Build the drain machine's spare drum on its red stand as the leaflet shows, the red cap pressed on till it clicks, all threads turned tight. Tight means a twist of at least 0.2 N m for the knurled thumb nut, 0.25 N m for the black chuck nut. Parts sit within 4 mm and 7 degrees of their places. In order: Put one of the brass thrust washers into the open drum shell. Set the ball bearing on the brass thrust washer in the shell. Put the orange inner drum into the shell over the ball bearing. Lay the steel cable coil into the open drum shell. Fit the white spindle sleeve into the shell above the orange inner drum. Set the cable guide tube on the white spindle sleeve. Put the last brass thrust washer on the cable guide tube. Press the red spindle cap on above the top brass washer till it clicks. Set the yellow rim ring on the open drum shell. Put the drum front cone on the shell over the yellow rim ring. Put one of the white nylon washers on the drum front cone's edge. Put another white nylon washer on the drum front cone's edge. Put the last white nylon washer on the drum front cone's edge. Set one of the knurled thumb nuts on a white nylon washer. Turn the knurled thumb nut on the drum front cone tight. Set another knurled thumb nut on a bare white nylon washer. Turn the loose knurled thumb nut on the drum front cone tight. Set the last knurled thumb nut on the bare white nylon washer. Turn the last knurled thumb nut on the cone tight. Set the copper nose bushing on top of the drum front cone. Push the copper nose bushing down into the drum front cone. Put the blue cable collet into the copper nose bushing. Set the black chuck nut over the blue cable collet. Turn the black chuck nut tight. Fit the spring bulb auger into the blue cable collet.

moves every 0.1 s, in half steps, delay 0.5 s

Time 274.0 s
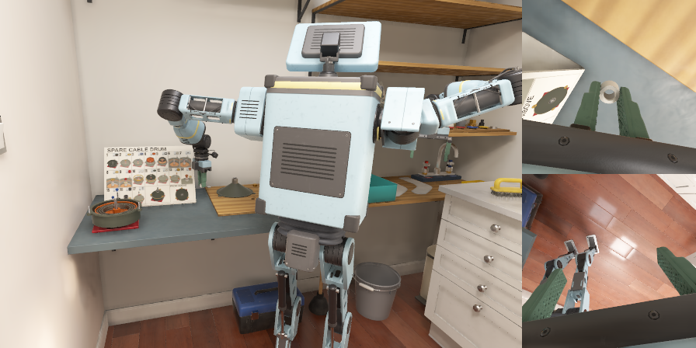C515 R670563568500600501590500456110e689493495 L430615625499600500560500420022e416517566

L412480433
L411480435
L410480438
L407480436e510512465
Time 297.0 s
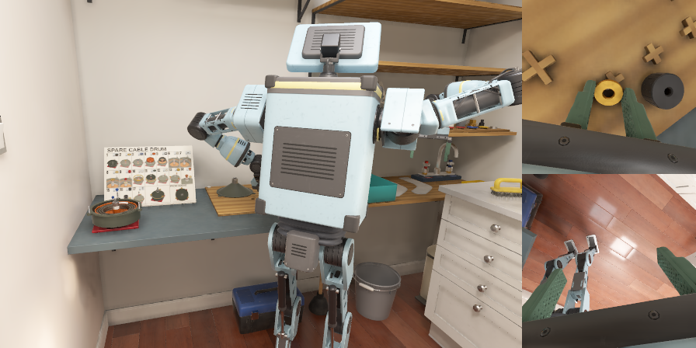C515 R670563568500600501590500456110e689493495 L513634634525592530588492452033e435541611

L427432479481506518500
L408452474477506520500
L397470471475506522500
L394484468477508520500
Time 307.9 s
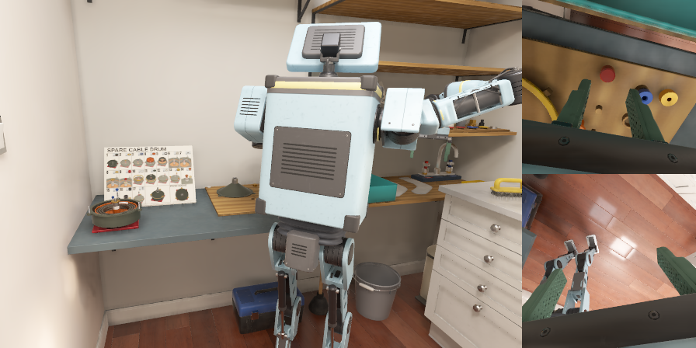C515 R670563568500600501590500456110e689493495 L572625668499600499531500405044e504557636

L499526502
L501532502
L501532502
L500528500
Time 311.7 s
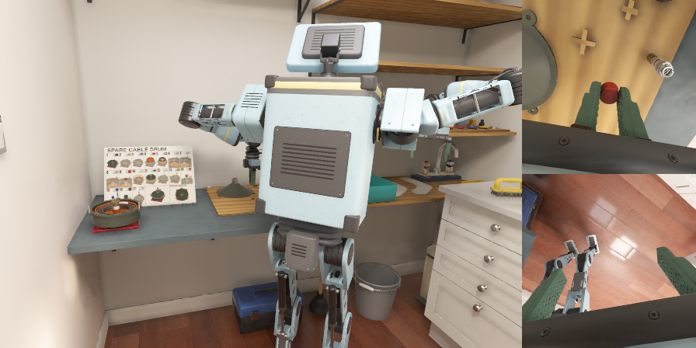C515 R670563568500600501590500456110e689493495 L490612630500600501531501405021e427529602

L400488453
L402490453e508444424
L402490453e511452428
L400490453e514458437
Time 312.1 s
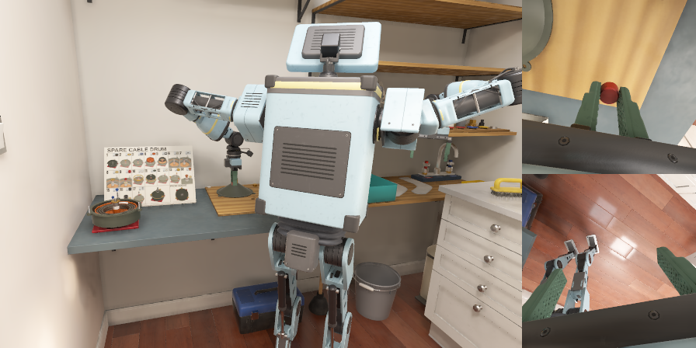C515 R670563568500600501590500456110e689493495 L468610619500600500531500405021e420512582

L398488454500500500500e516464443
L400488453e515476445
L400490453e511488446
L400490453
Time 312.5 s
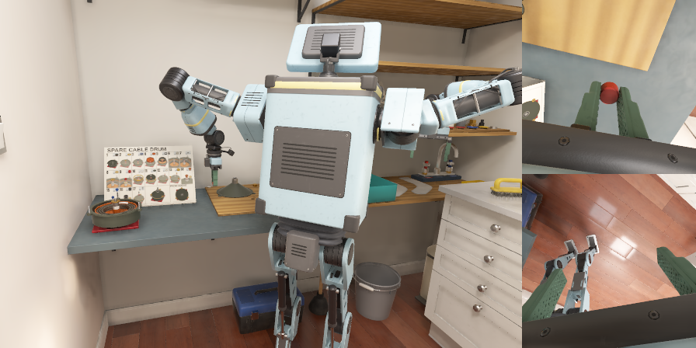C515 R670563568500600501590500456110e689493495 L447607609500600500531500405021e420498565

L400490453
L399490451
L400490453
L400488453
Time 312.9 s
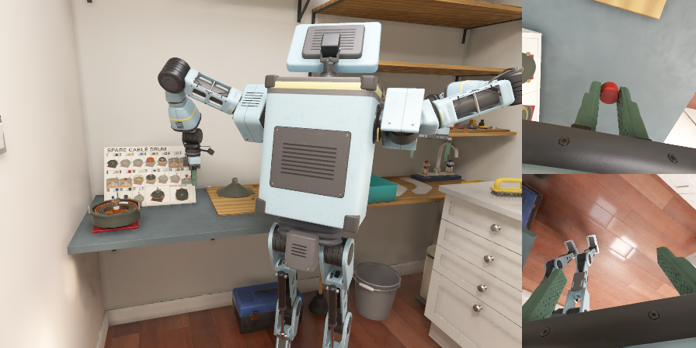C515 R670563568500600501590500456110e689493495 L425605599500600500531500405021e423490552

L402490453
L399490451
L400492453
L400496453
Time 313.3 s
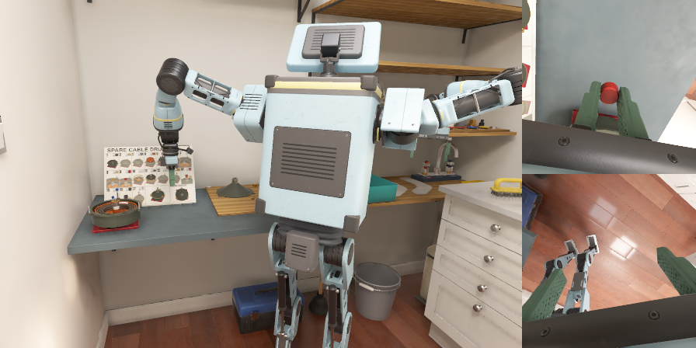C515 R670563568500600501590500456110e689493495 L403602589500600500531500405021e425492541

L400504453
L402510455
L415522461
L435534472
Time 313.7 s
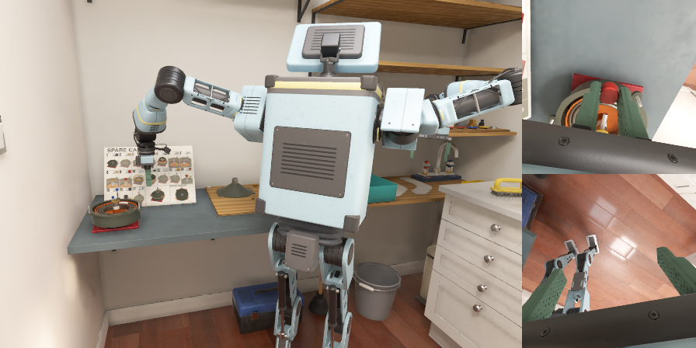C515 R670563568500600501590500456110e689493495 L381600578500600500531500405021e424499533

L462536484
L484530495
L494516500
L498506501
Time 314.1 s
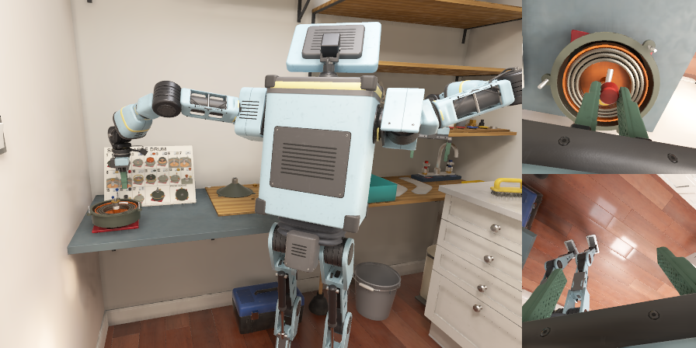C515 R670563568500600501590500456110e689493495 L361601568501600500531500405021e421511533

hold
hold
hold
L500504500
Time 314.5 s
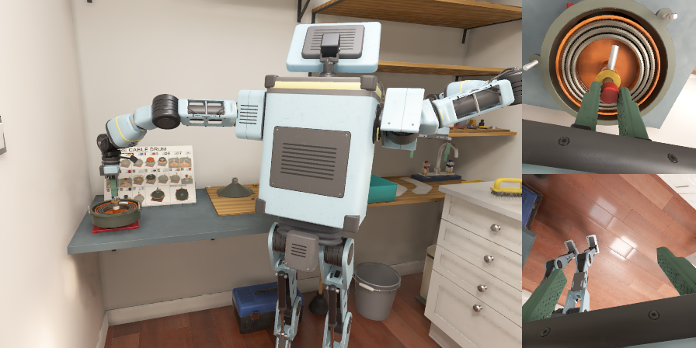C515 R670563568500600501590500456110e689493495 L354608565501600500531500405021e418521538

L500508500
L500512500
L500512500
L500512500
L500512500
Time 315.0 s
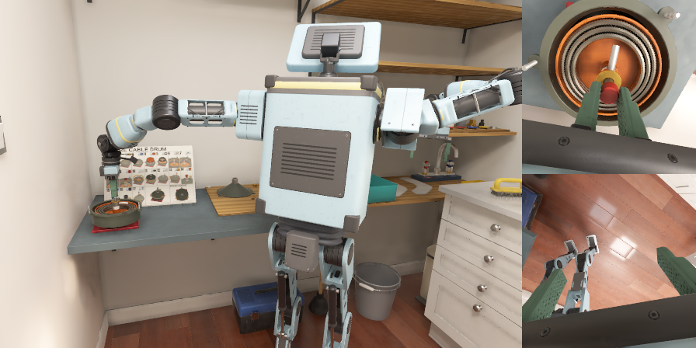C515 R670563568500600501590500456110e689493495 L353609565500600500531500405021e418522538

L500512500
L500510500
L500510500
L500512500
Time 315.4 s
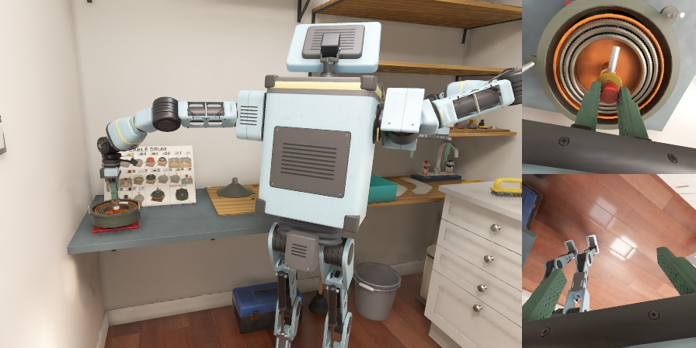C515 R670563568500600501590500456110e689493495 L353611565500600500531500405021e418524538

L500518500500502500500
L500522500
hold
L498502501
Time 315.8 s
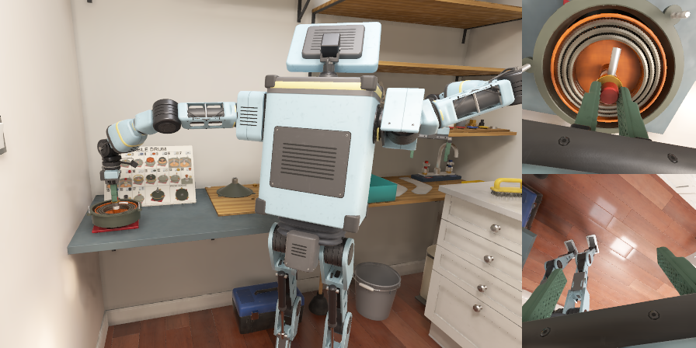C515 R670563568500600501590500456110e689493495 L353613565500600500532500405021e418526539

hold
hold
hold
hold
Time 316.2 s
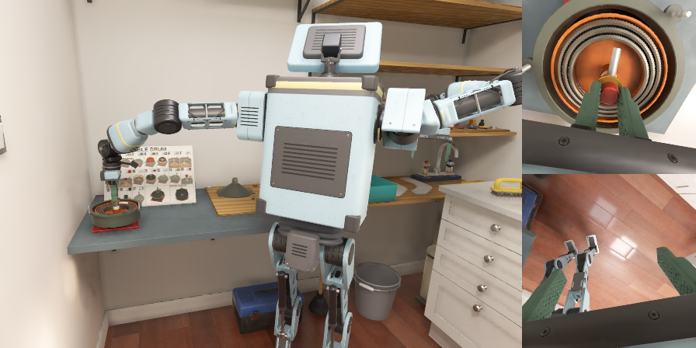C515 R670564568500600501590500456110e689493495 L353614565499600500531501405021e418526539

hold
L500500500
L500498500
hold
